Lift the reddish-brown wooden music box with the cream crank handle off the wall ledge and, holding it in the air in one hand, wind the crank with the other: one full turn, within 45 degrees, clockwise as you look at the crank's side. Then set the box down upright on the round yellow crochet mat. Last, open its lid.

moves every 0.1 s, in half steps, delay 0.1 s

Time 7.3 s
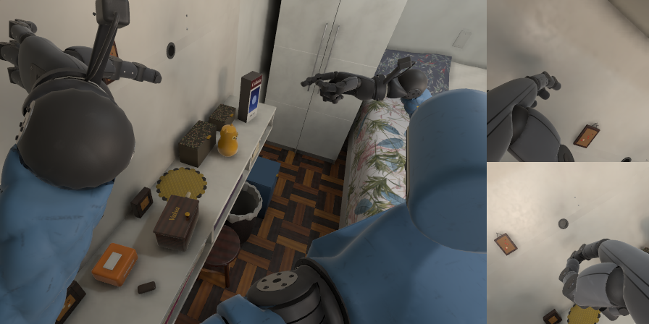C542 R554579407421540453448496585000t535577595i529608621m506540565r487538559e662615413 L452536341510530595598514485096t517536607i532370606m506369607r479369604e453587248

R501468499e502466493 L501468499e502466496
R501480499e503476492 L501478499e496480504
L503490500e497490503
R503498500 Le500498500
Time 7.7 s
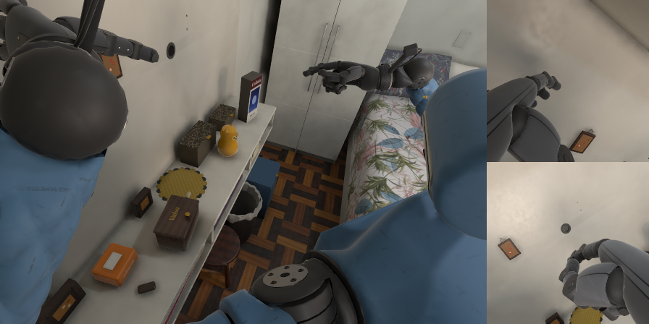C542 R554573408421540453448496585000t535577595i530610621m506540565r487538559e663608412 L452530341510530595598514485096t517536607i532370606m506369607r479369604e453580247

R503498500499500499500
hold
L503494494500500500500
hold
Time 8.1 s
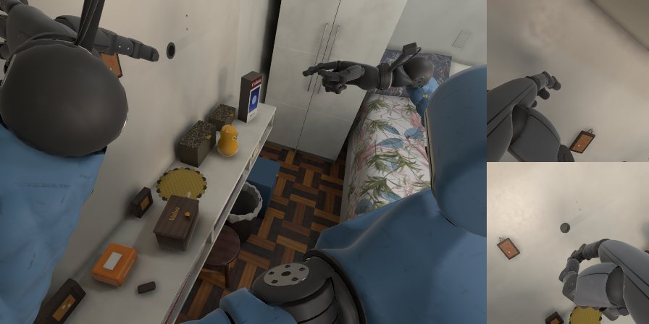C542 R554573408421540453448497585000t535577595i530610621m506540565r487538559e663608412 L452530342510530595598514485096t517536607i532370606m506369607r479369604e453580247

L504498499
L506500506503502497500
L507502513504506493500
L509504521507510490500
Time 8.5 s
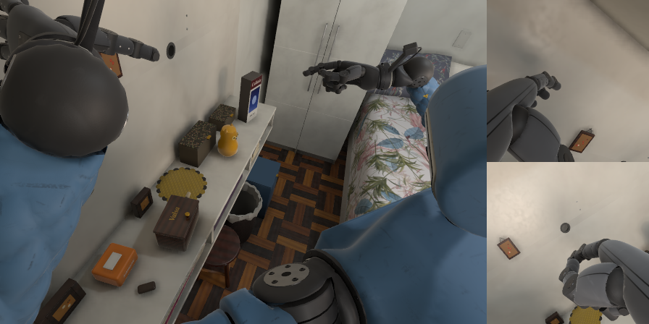C542 R554573408421540453448497585000t535577595i530610621m506540565r487538559e663608412 L452530342511530595598513484096t517536607i532370606m506369607r479369604e453580247

L512508527512514486500
L516512534513516482500
L519514540515520478500
L523516544518524472500
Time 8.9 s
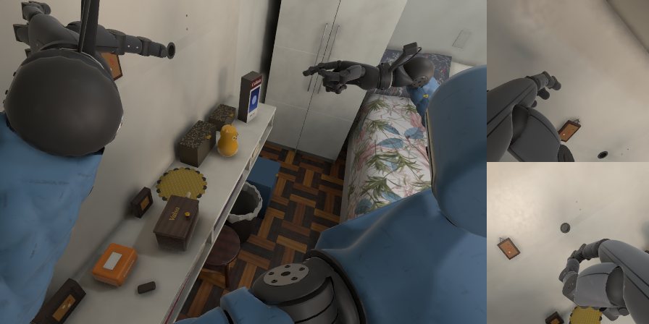C542 R554573408421540453448497585000t535577595i530610621m506540565r487538559e663608412 L455532349523521595597504476096t517536607i532370606m506369607r479369604e451584250

L526518547519526465500
L530518549521528461500e491538522
L533518546524530455500e494540525
L536520543524532450500e494552531
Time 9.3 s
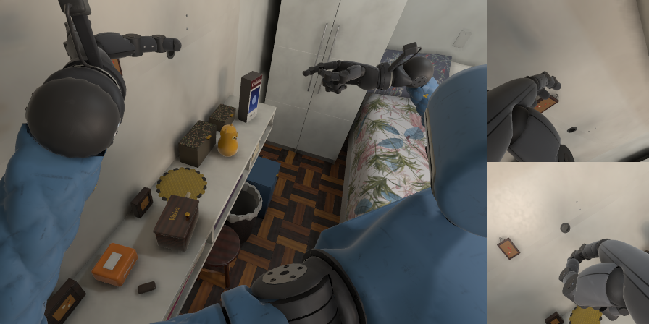C542 R554573408421540453448497585000t535577595i530610621m506540565r487538559e663608412 L460536359544499590589485456096t517536607i532370606m506369607r479369604e448592256

L537520539525534445500e496558537
L537520536526538440500e499564537
L535520531526540434500e505564537
L530520526524540430500e509568536
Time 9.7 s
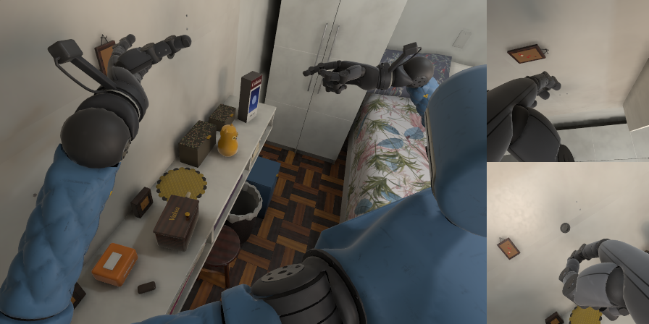C542 R554573408421540453448497585000t535577595i530610621m506540565r487538559e663608412 L468539368557461572563464431096t517536607i532370606m506369607r479369604e448604263

L525520518525542424500e515572536
L521520510523544420500e519576534
L513522505525544419500e526576533
L503526500526544414500e535578531
